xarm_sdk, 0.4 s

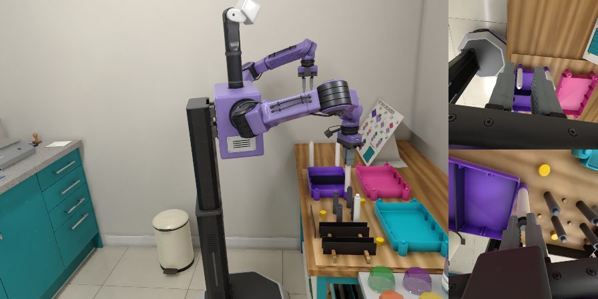R 476 -110 1001, 0 0 -100, 26 -97 0, 11. L 440 360 1219, 0 0 -100, 96 -28 0, 25. Base. Camera -27 -1362 1550, 0 94 -33, 100 -4 -9
right.set_servo_cartesian([476.3, -109.5, 1001.4, 180.0, 0.1, 15.0])
right.set_gripper_position(97)
left.set_servo_cartesian([439.7, 360.3, 1218.6, -179.9, 0.0, 73.9])
left.set_gripper_position(224)
base.move(0.0, 0.0, 0.0)

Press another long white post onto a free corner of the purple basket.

right.set_servo_cartesian([476.3, -109.7, 1006.9, 180.1, 0.2, 14.9])
right.set_gripper_position(4)
left.set_servo_cartesian([439.3, 360.0, 1219.1, -179.9, 0.0, 73.9])
